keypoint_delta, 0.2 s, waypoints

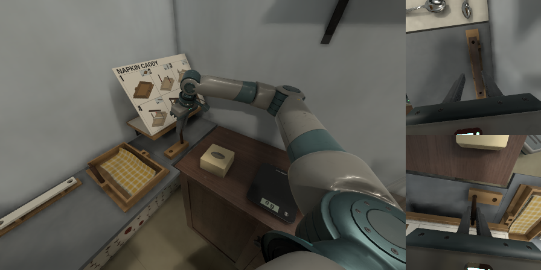R -111 417 573, -27 94 19, -58 0 -82, 15. L -701 448 50, -7 100 5, -81 -9 58, 51. Base. Camera 528, 0 62 79, 100 0 0

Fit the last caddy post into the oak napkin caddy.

R487459481492500487509500511 L500500500 B500500500
